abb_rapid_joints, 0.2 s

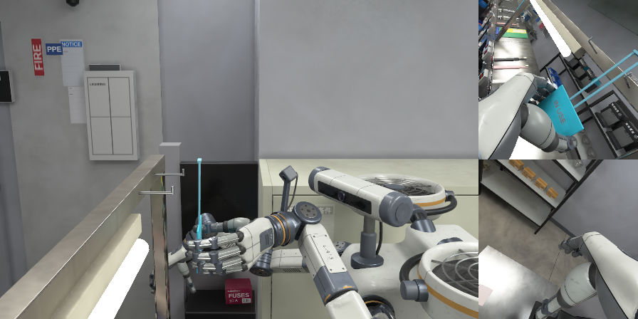R joints 69 30 -35 88 42 -100 29, 562 -185 1388, 0 0 -100, 100 0 0, 96, tips 15 -12 123, 21 106 124, 4 106 125, -13 107 122, -28 104 102. L joints 142 62 -85 117 45 -105 147, 430 310 1751, 100 -3 -6, -3 -100 -1, 70, tips 16 -3 125, 21 -89 125, 4 -87 125, -13 -90 121, -28 -89 109. Torso joints 887. Camera 345 1038 2045, 1 -98 -21, -100 -1 0
T_ROB_R: MoveAbsJ [69.4,30.5,-34.7,88.0,41.8,-99.9,28.6], vmax, fine, tool0;
T_ROB_R: g_MoveTo 96.0;
T_ROB_R: Set_thumb [14.9,-12.0,123.1];
T_ROB_R: Set_index [21.1,105.6,124.2];
T_ROB_R: Set_middle [3.9,106.3,125.3];
T_ROB_R: Set_ring [-12.6,106.7,121.6];
T_ROB_R: Set_little [-28.2,104.3,102.2];
T_ROB_L: MoveAbsJ [142.2,61.5,-84.9,116.8,44.7,-105.4,147.4], vmax, fine, tool0;
T_ROB_L: g_MoveTo 69.8;
T_ROB_L: Set_thumb [15.8,-3.3,124.6];
T_ROB_L: Set_index [21.2,-88.8,125.2];
T_ROB_L: Set_middle [4.1,-87.3,125.4];
T_ROB_L: Set_ring [-12.6,-90.3,121.5];
T_ROB_L: Set_little [-27.5,-88.6,109.3];
Set_torso [887.0];

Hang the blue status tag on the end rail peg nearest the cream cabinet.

T_ROB_R: MoveAbsJ [69.4,30.5,-34.7,87.8,41.9,-99.8,28.5], vmax, fine, tool0;
T_ROB_L: MoveAbsJ [140.7,60.3,-85.2,113.8,44.2,-103.1,145.8], vmax, fine, tool0;
T_ROB_L: g_MoveTo 55.2;
T_ROB_L: Set_thumb [15.6,-17.2,124.5];
T_ROB_L: Set_index [21.0,-79.9,125.6];
T_ROB_L: Set_middle [4.1,-87.2,125.4];
T_ROB_L: Set_ring [-12.6,-87.8,121.5];
T_ROB_L: Set_little [-27.4,-87.4,109.6];
